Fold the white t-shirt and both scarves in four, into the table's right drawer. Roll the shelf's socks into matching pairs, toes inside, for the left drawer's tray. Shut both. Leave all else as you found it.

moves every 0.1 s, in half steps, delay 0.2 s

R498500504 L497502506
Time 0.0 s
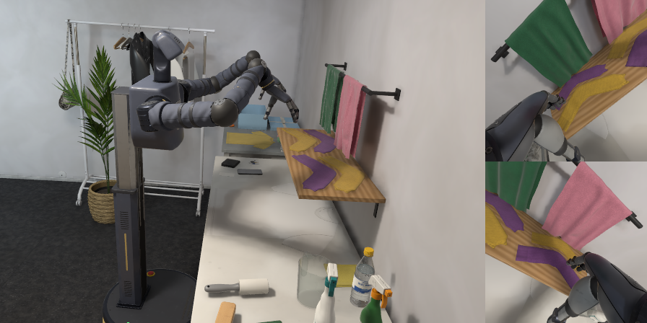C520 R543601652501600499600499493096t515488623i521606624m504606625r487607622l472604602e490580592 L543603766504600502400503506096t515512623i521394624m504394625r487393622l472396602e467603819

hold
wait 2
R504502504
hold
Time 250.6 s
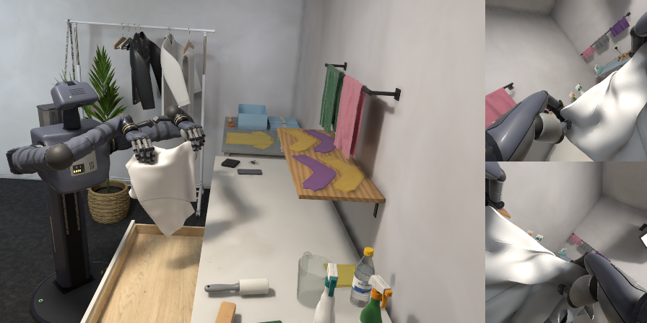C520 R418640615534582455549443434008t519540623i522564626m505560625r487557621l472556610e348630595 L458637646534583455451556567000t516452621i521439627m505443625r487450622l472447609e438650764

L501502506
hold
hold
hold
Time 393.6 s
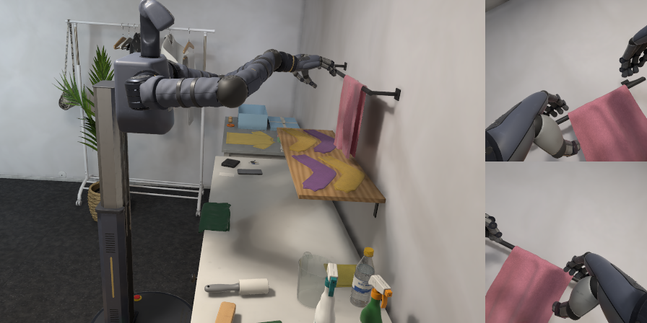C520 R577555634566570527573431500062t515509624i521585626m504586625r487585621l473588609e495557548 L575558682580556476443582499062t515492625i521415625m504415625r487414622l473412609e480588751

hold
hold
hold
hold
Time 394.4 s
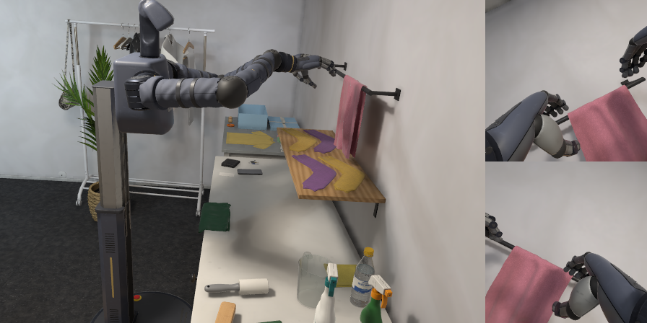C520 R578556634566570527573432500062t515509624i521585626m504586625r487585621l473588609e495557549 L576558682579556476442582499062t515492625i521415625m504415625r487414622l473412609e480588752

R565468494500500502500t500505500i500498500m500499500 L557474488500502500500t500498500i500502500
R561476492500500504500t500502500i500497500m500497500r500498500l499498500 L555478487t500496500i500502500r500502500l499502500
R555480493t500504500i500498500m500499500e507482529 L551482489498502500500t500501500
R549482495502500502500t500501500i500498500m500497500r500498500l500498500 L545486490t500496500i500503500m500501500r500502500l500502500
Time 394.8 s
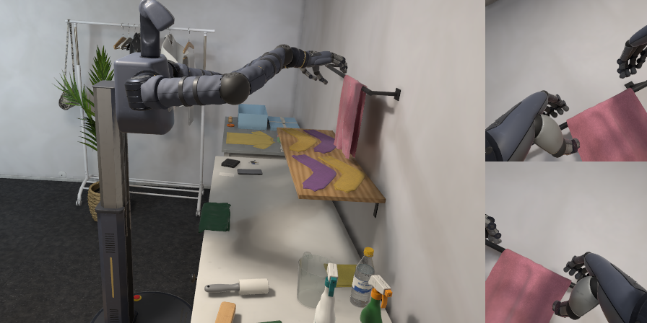C520 R590551632564572527575434501057t515512624i521583625m504585625r487583621l473585609e497555554 L587554679579556475442582500057t515489625i521417625m504417625r487416622l473415609e487584745

R545486496t500503500m500499500 L541488494t500499500i500501500m500502500l500501500
R540492498500500502500t500507500i500496500m500498500r500497500l500498500 L541492496500500500500t500496500i500502500r500503500l500502500
R536496498t500501500i500499500r500498500 L538496498t500499500m500503500
R532502497500502502500t500504500i500497500m500498500r500497500l500497500 L534502497500502500500t500497500i500502500m500501500r500503500l500503500
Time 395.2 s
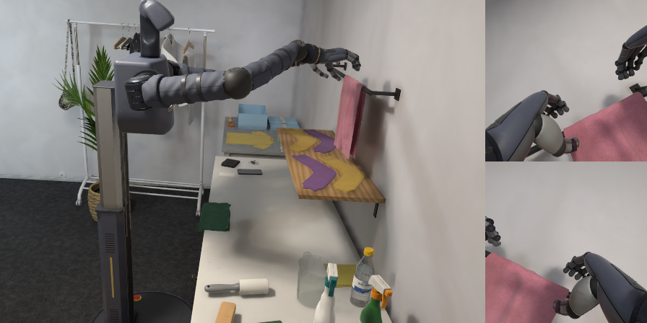C520 R600548631562573527576435501052t515515624i521581626m504583625r487581621l473583609e499552561 L597551677579556474442581500053t515486625i521419625m504418625r487418622l473417609e491581738

R528510499t500499500m500497500 L532506499t500499500i500502500m500503500e510492485
R524518500t500503500m500499500r500497500l500497500 L530514499500500500500t500496500i500502500m500501500r500503500l500503500e507494487
R522526502t500507499i500496499m500498499 L528520501t500498500i500503500m500503500
R520530500t500502500i500496500m500495500r500496500l500497500 L526522503t500497500i500502500m500501500r500504500l500503500
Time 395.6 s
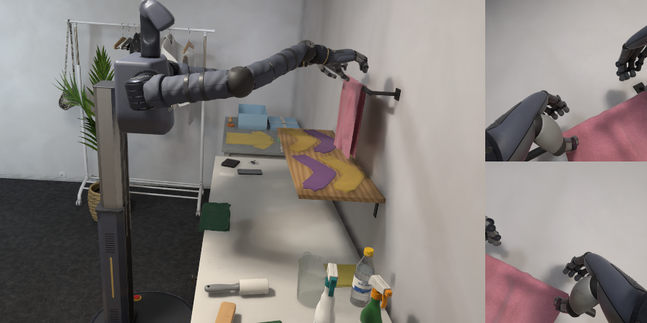C520 R607550631562574527577436500047t515517624i521578626m504580625r487578622l473580609e501553566 L604553677578556473442581500048t515484625i521422625m504421625r487421622l473420609e494579734

R520532500 L524524500t500493499i500505500m500503500
R516530500t500500501i500497500m500496500r500496500l500496500 L522522500t500497500m500505500r500504500l500504500
R514524501t500501500i500499500m500501500 L518518502i500502500m500502500
R510518501t500506499i500497499m500499499r500497500l500497500 L514514501t500494499i500504499m500503499r500503500l500503500
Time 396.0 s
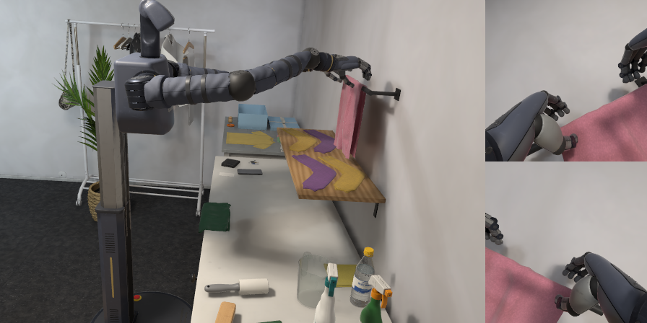C520 R611556631562574526577436500040t515520624i521574625m504575625r487575622l473577609e502557568 L610558677578556474442581500039t515478624i521426625m504424625r487425622l473423609e495580731

R508512501t500501500i501500500m500499500 L510510501t499500500i500501500m500501500l500502500
R506510501t500504499i500498500m500498500r500497500l500497500 L510506501t500496500i500503500m500502500r500503500l500503500
R506508501t500501501m500498501 L508504501t500500501m500503500
R506506499t500501500i500497500m500496500 L506504501t500499500i500501500m500501500r500504500l500504500
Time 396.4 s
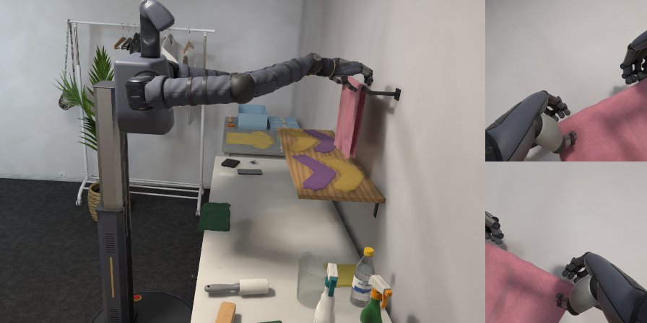C520 R613560631562574526577436500036t515523624i521573625m504575625r487571622l473574609e502558570 L612560677578556474442581500034t515477624i521428625m504426625r487428622l473426609e496581729

Rt500498500i500500501m500498500 Lt500494499i500503500m500502500r500504500l500504500
R500500500t500504499i500498500r500497500l500496500 Lt500498500i500501500m499500500
Rt500503500i500497500m500497500l500497500 Lt500495499i500503500m500501500r500502500l500502500
Ri500494500m500495500r500497500l500496500 Lt500499500i500503500m500505500
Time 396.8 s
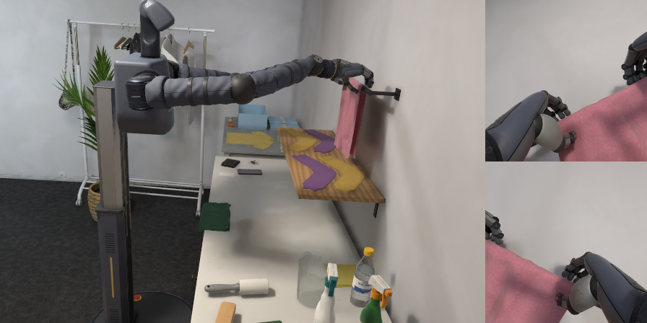C520 R614561631562574527577436500033t515524624i521571626m504572625r487569622l473572609e503559570 L613561677578556474442581500028t515473624i521431625m504428625r487433622l473431609e496581729

Rt500502501r500498500 Lt500499500
Rt499500500i500499500m499500500r500496500l500496500 Li500502500m500505500
Rt500506499i500497499m500499500r500495500l500496500 Lt500498500i500502500m500499500r500504500l500504500
Rt501510497i500495498m500497499l500496500 Lt500493498i500504499m500500499l500505500
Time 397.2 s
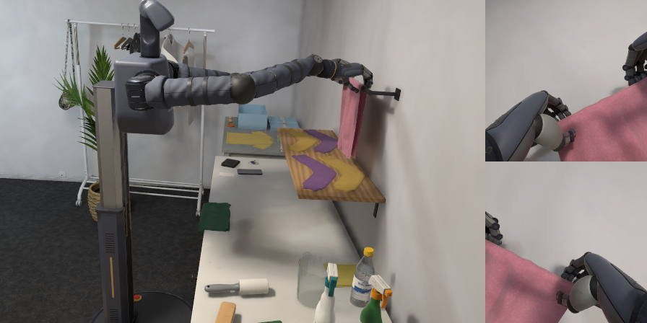C520 R614560631562574526577436500024t515527625i521566626m504567625r487566622l473567609e503559571 L613561677578556474442581500023t515472624i521434625m504433625r487434622l473432609e496581729

Rt501512497i500494498r500497500 Lt500499500i500501500m500501500r500505500l500505500
Rm500497499 Lt500496499i500502499m500503499
Lt501493498i500504499m500504500
Lt501491498i500505499
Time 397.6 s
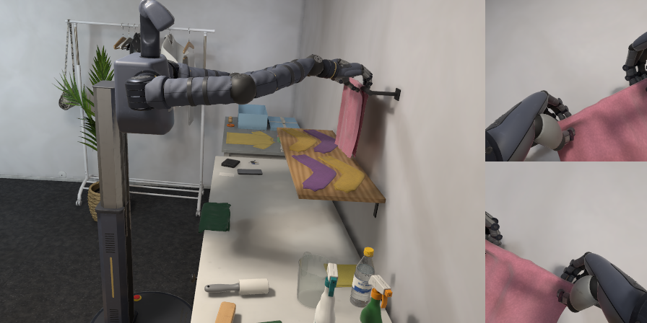C520 R614560631562574526577436500019t515531624i521563624m504565625r487563622l473564609e503559570 L613561677578556474442581500020t515469624i521436625m504434625r487437622l473437609e496581729

hold
Rl500499500 Lt501491498i500505499m500503499r500503499l500501500
Li500506499r500504499l500502500
hold
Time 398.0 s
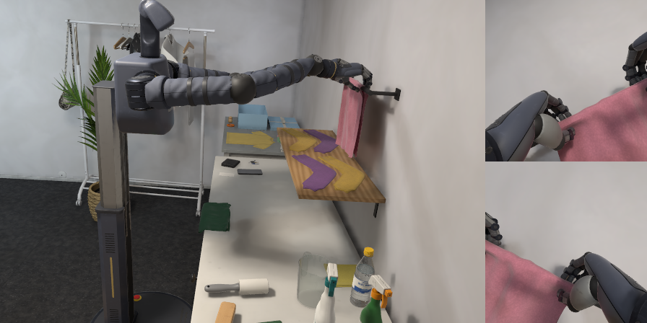C520 R614560631562574526577436500018t515531624i521563624m504565624r487563622l473563609e503559570 L613561677578556474442581500018t515468624i521436625m504435625r487437622l473437609e496581729

R500498500 L498500500t501490497m500503499
R498498500 Lm500504499
Re500492498 L498500500r501504499
R498496500 L496498500
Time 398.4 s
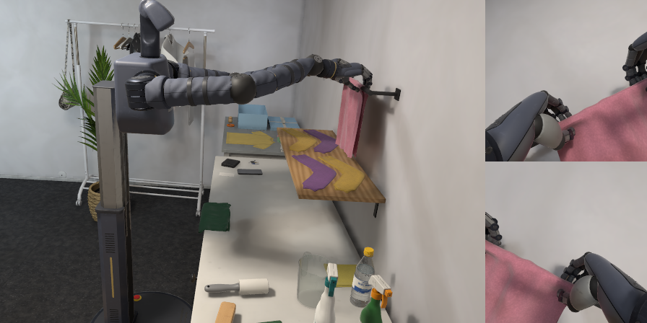C520 R614560631562574526577436500018t515531624i521563624m504565624r487563622l473563609e502559570 L613560677578556474442581500018t515469624i521436626m504436625r487437623l473439609e496581729

Li499506498
R496496500 L496498500
L494496499
R496496500 Li500507498
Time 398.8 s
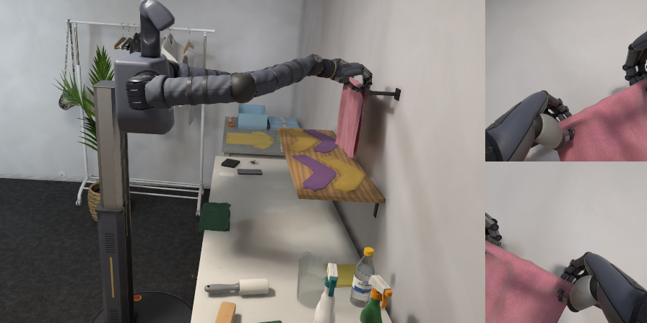C520 R614560631562574526577436500018t515531624i521563624m504565624r487563622l473563609e502558570 L613560677578556474442581500018t515468624i521436625m504436625r487437623l473439609e496581729

R496494500i500496500
L492496499
R494494501m500498500r500497499 L492494499
R494494501t501510498i499496499r500496499l499499500
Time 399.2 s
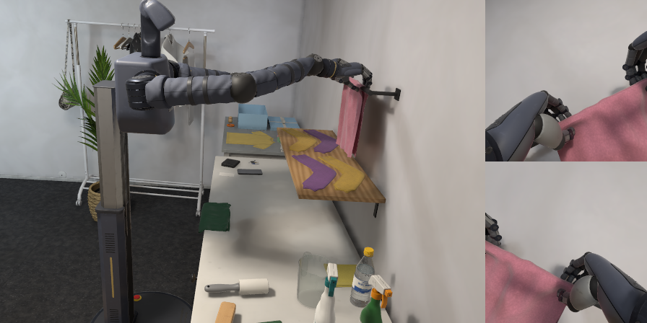C520 R614560631562574526577436500018t515531624i521562625m504565624r487563622l473563609e502557570 L613560677578556474442581500017t515468624i521436625m504436625r487437623l473439609e496581729

Rm500498500 L492494499l500501500
R494496499i500496499
Rt501510498i500496499m500498500l500499500 L492496499
R496496500i500496499l500498500 Ll500501500
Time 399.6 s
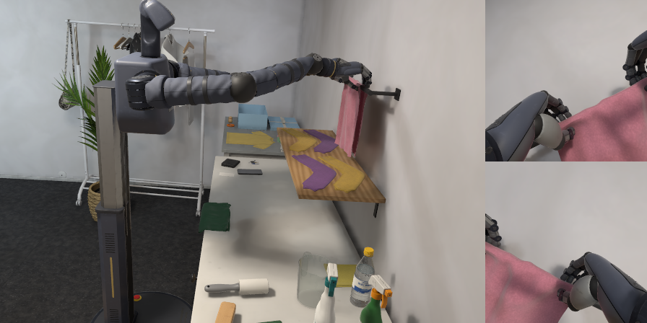C520 R613559631562574527577436500015t515533624i521561625m504564625r487563622l472562609e502557569 L612560677578556474442581500016t515468623i521438625m504436625r487437623l473439609e496581730

Rt500504499i500498500r501497499 L496500500
Rt500503499m500498500l500498500 L500500500t500495499
R502502500t500502499i500499500m500498500 L502502502
Rt500504499i500498499 L500502502t500498500
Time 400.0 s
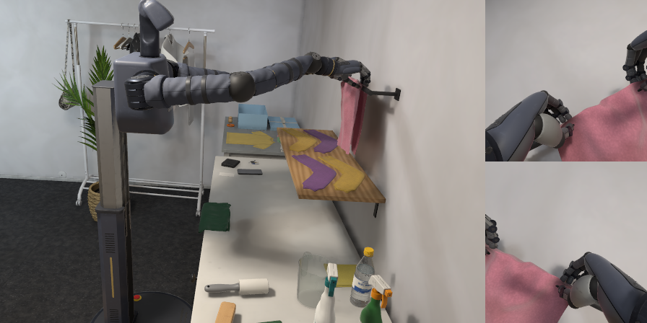C520 R612558631562574527576436500008t516538623i521559625m504562625r487563622l472560609e502557569 L611559677579556474442581500006t516460621i521442624m504438625r487438623l473440609e496581730

R500500500t500505499i500497499m500498499l500499500 Li500501500m500502500l500501500
Rt500506498i500497499m500497499r500497499 Lt500498500
Li500502500m500503500
Rl500499500 L502502500t500497499l500501500
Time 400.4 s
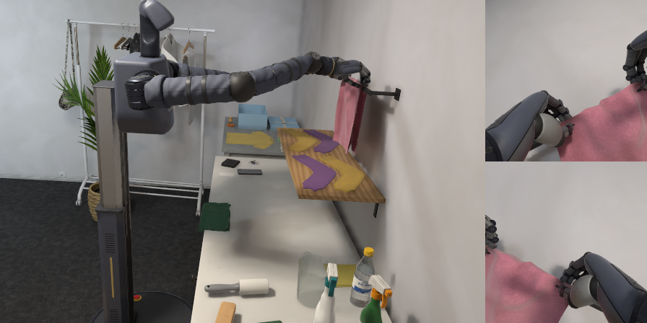C520 R612558631562574526576436500004t516540622i521557624m504561625r488562622l472559609e502557569 L611559677578556474442581500004t516460622i521442624m504438625r487438623l473441609e496581730

Li500503500m500503499
Lt500496499m500504499
Li500503499
Lr500503499l500501500
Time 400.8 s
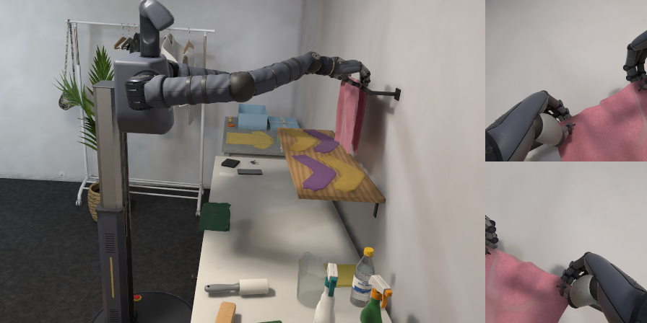C520 R612558631562574526576436500003t516541622i521557624m504561625r487562622l472558609e502557569 L611559677579556474442581500003t516459622i521443625m504439625r487439622l473442609e496581730

Lt500496499i500503499
Lr500503499
hold
Lm501504499
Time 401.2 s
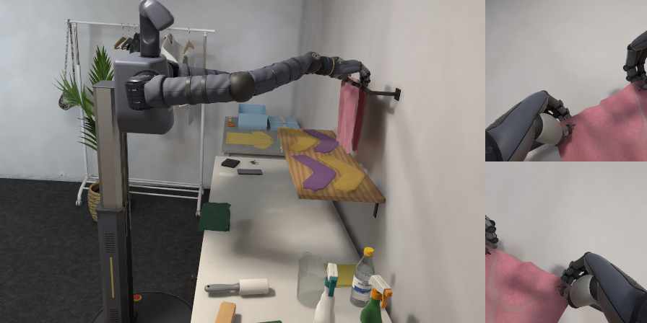C520 R612558631562574526576436500003t516541622i521557624m504561625r487562622l472558609e502557569 L611559677579556474442581500003t516459622i521443624m504440625r487439622l473443609e496581730

Li500504499l499501500
Lt500495499
hold
Ll500501500
